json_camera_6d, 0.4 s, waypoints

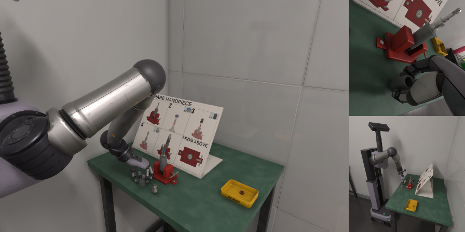R -123 240 791, -1 95 32, 99 -3 11, 25, tips 13 21 105, 20 58 105, 5 58 105, -8 34 55. Camera 509, 1 -95 -32
{"arm": {"position": [-0.123, 0.240, 0.791], "rotation": [-0.116, -0.324, 0.939, 0.993, -0.028, 0.114], "gripper": 0.025, "thumb": [0.013, 0.021, 0.105], "index": [0.020, 0.058, 0.105], "middle": [0.005, 0.058, 0.105], "ring": [-0.008, 0.034, 0.055]}}

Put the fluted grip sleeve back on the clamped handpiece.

{"arm": {"position": [-0.123, 0.240, 0.791], "rotation": [-0.118, -0.325, 0.938, 0.993, -0.027, 0.115], "gripper": 0.006, "thumb": [0.013, 0.029, 0.103], "index": [0.019, 0.053, 0.105], "middle": [0.005, 0.053, 0.105], "ring": [-0.008, 0.034, 0.055]}}
